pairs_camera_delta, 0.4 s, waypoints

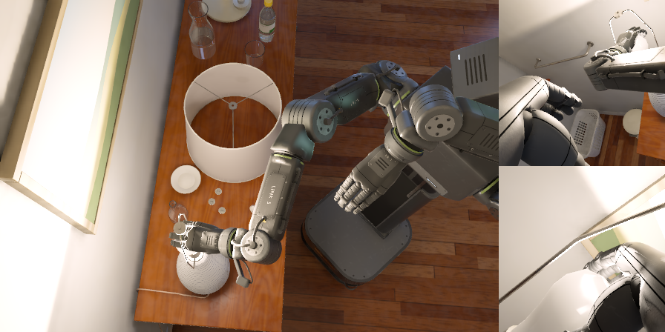R -139 177 1038, -43 10 90, -89 -21 -40, 56, tips 12 7 104, 18 76 105, 3 76 105, -11 70 102, -23 71 91. L 205 31 838, 0 36 93, 76 -61 23, 81, tips 13 10 103, 18 -89 104, 3 -89 105, -11 -90 102, -24 -88 86. Camera 1554, 1 -36 -93

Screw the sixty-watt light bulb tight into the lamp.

R: position x=+1 y=+0 z=+0 rotation rx=-0.1 ry=+0.5 rz=+3.2 grip=+2 thumb thumb_x=+0 thumb_y=-1 thumb_z=+0 index index_x=+0 index_y=+1 index_z=+0 middle middle_x=+0 middle_y=+1 middle_z=+0 ring ring_x=+0 ring_y=+2 ring_z=+0 little little_x=+0 little_y=+0 little_z=+1 | L: position x=+0 y=+0 z=+0 rotation rx=+0.0 ry=-0.1 rz=+0.1
